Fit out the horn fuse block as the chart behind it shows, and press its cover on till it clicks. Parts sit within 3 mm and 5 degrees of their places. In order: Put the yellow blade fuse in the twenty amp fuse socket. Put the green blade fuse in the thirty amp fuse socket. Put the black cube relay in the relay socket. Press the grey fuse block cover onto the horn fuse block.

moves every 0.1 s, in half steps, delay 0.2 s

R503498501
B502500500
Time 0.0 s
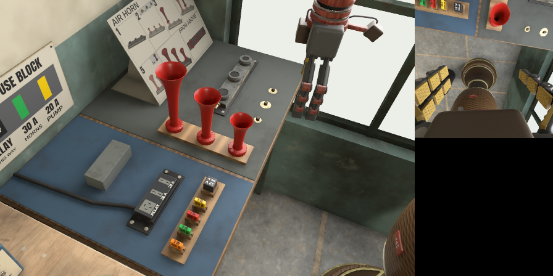C548 R556615390501600500523500597132e643503350

B507500500
B514500500
R498498501 B521500500
B527500500
B532500500
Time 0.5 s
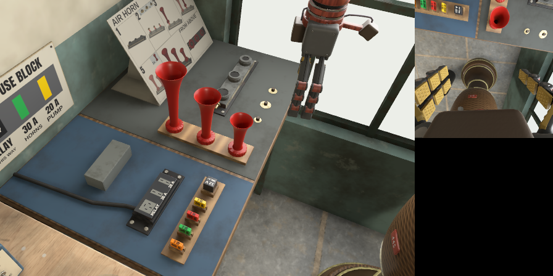C548 R553615391501600500523500597132e640503351

R504496499 B537500500
B541500500
B543500500
B544500501
B544500501
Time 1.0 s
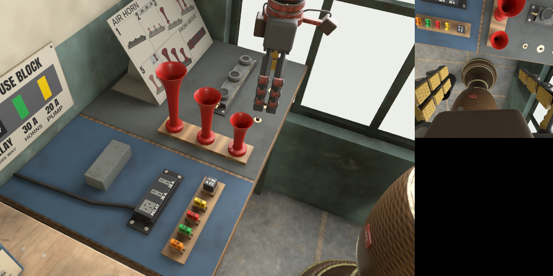C548 R535615395501600500523500597132e624503355

B542500500
B539500500
B535500500
B529500500
B523500500
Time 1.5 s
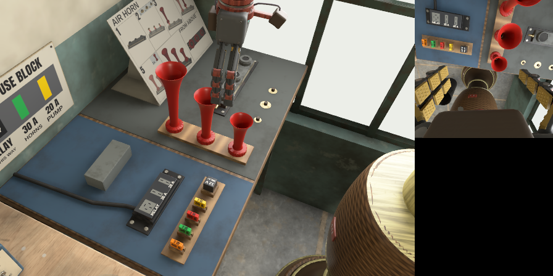C548 R514615399501600500523500597132e604503359

B516500500
B509500500
hold
hold
hold
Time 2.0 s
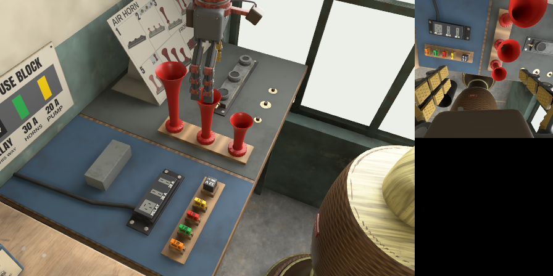C548 R506615401501600500523500597132e594503362

hold
hold
R500498487500502500460
R500500468501502502460
R498510439501506502460
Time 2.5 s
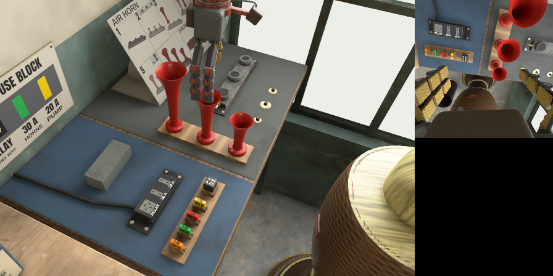C548 R506615401501600500523500597132e593503362

R495524419501508502500
R493540405498510501460
R493556405498510501460
R493572413498510501460
R495582424498510501460
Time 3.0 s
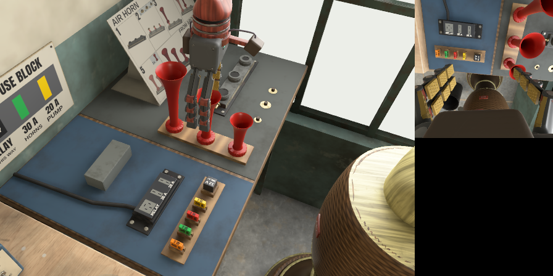C548 R504621384501600500529499596111e594503358

R497592436498510501460
R499598448498510501460
R500602462498510501460
R499598473497508503460
R501584485497508503461
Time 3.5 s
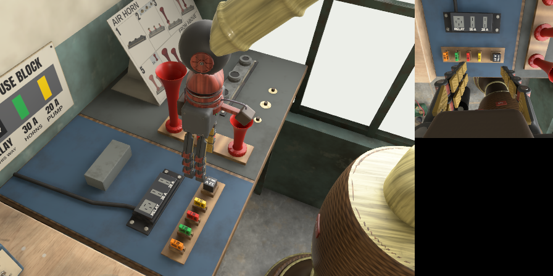C548 R502644366501600501538499593065e584507355

R502566493499506503500
R504542499
R503526501
hold
R503502501
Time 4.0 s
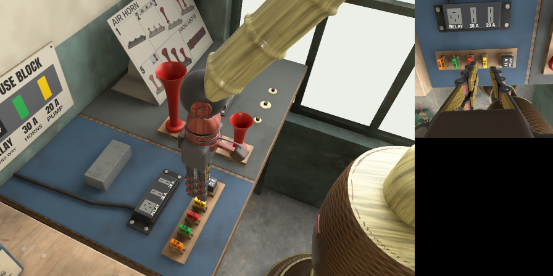C548 R502662363501600500542500591022e572514355

hold
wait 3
R503494503
R504494505500502500500
hold
hold
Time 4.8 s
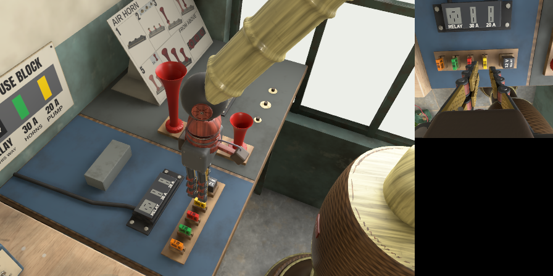C548 R502663363500600500542500591022e571515355

hold
R501508502
R501522502
R501542504498498501500
R499552504
R501552504
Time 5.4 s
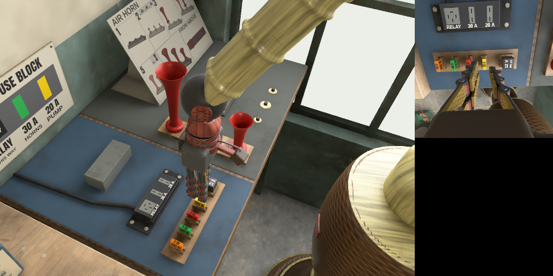C548 R502665363500600500543500590022e570516355

R503542503
R504528501
R503514501
R503504501
hold
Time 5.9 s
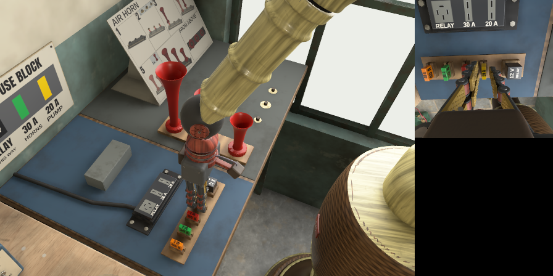C548 R502677364500600499542500591022e562522357

hold
R503498501500500500478
hold
hold
hold
hold
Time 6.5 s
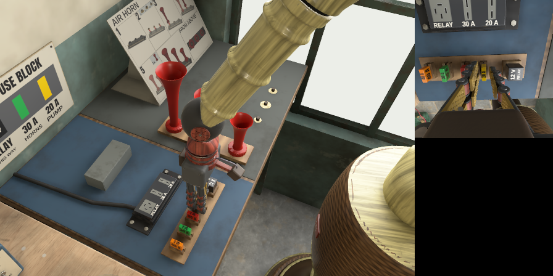C548 R502678364500600499542500591022e562523357

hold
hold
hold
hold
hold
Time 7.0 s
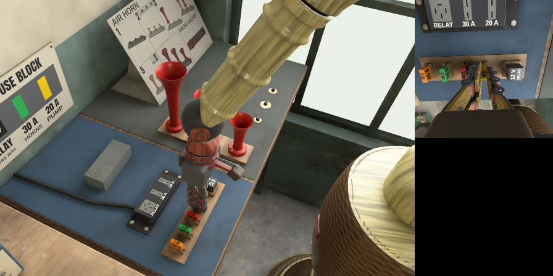C548 R502678364500600499542500591008e562523357

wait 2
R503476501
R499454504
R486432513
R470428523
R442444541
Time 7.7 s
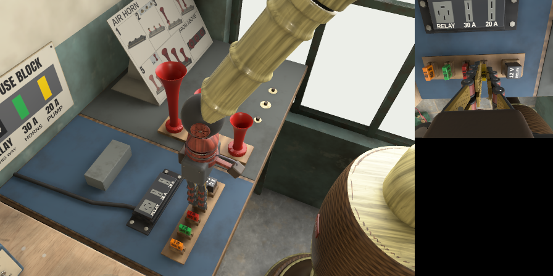C548 R501674364500600499542501591009e564520356

R423470554
R418496556
R425508551
R449522537
R471528525
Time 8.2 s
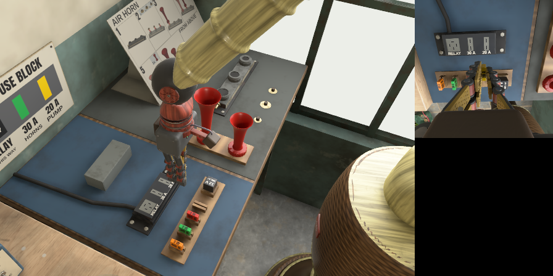C548 R487664374501600499542501591008e561521361

R489528512
R498518505
R502510499
hold
hold
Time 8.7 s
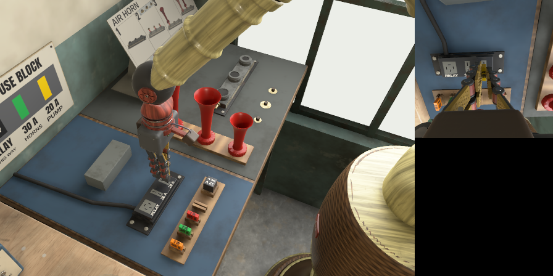C548 R479670380501600499542501591008e553527364

hold
R503500503
R505502502503500501500
R505506502
R503506501
R503508501
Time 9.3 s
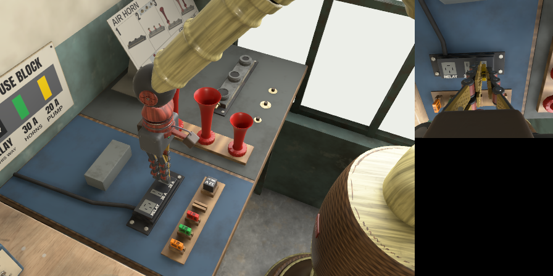C548 R479672380500600500542500591008e552528364

R503508501
hold
hold
hold
R503514501
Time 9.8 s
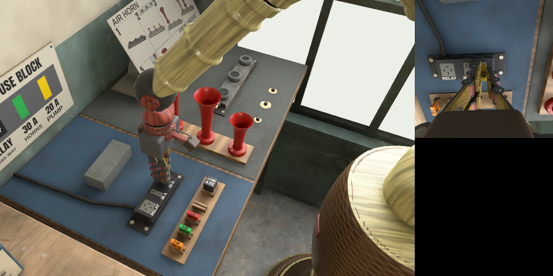C548 R479673379500600501542500591008e552529364

R503522501
R503524501
R503524501
hold
R504516501
hold
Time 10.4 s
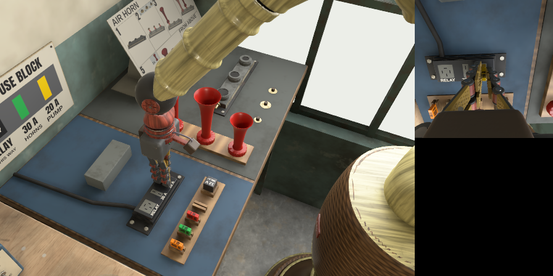C548 R479676379500600501542500591008e550530364

hold
R504504501
R504494501
R504492501
hold
hold
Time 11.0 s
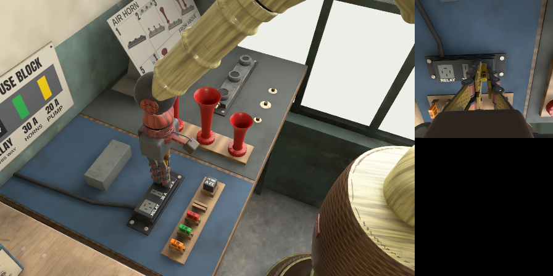C548 R479676379500600500542499591008e550530364

R503492501498500501511
hold
hold
hold
hold
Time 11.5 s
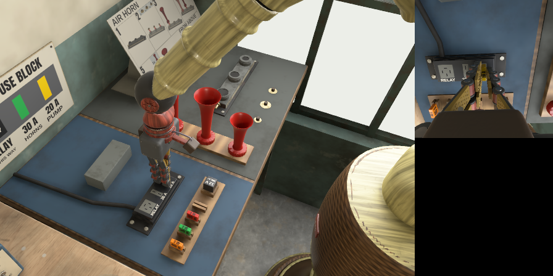C548 R479675380500600500543500590010e551530364

hold
hold
hold
hold
R504474501
R507454495500500500503
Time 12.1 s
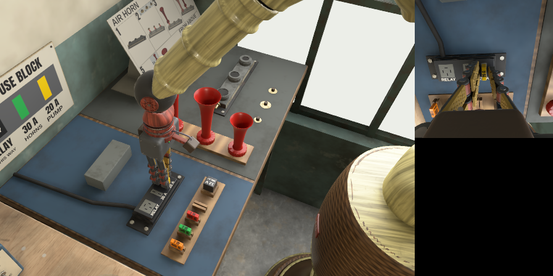C548 R479675379500600500542500591019e551530364

R517444471
R532454438
R539470412
R544488400
R546500401
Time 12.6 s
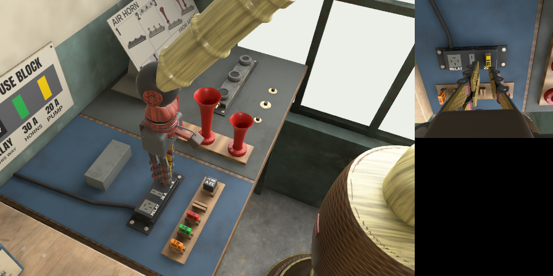C548 R482666374500600500542500591019e557524360

R543502409
R534508427
R528516446
R517520469
R508516487
